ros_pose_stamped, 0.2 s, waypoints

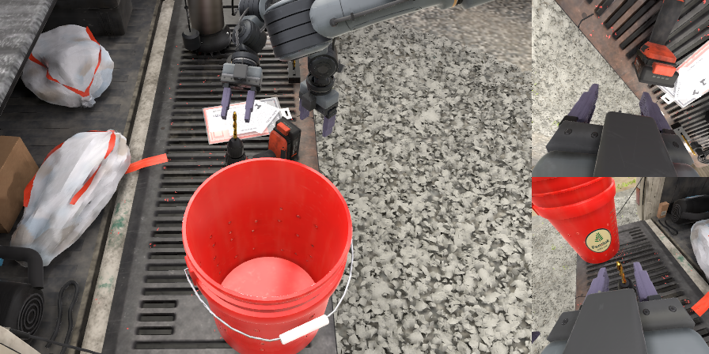R 488 101 262, 17 87 -46, 99 -17 4, 47. L 280 31 162, 0 1 -100, 65 -76 0, 76. Base. Camera 414 937 1069, 0 -62 -78, -100 1 -1
right_pose: {position: {x: 0.4876, y: 0.1013, z: 0.2623}, orientation: {x: -0.645, y: -0.559, z: -0.408, w: 0.324}}
right_gripper: {position: 0.0468}
left_pose: {position: {x: 0.2795, y: 0.0314, z: 0.1622}, orientation: {x: -0.938, y: -0.348, z: -0.003, w: 0.002}}
left_gripper: {position: 0.0756}
base: {forward: 0.0000, left: 0.0000, turn_left: 0.000}

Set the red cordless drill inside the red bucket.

right_pose: {position: {x: 0.4844, y: 0.0813, z: 0.2703}, orientation: {x: -0.644, y: -0.559, z: -0.407, w: 0.326}}
left_pose: {position: {x: 0.2795, y: 0.0313, z: 0.1616}, orientation: {x: -0.938, y: -0.348, z: -0.003, w: 0.002}}
base: {forward: 0.0004, left: -0.0003, turn_left: 0.000}
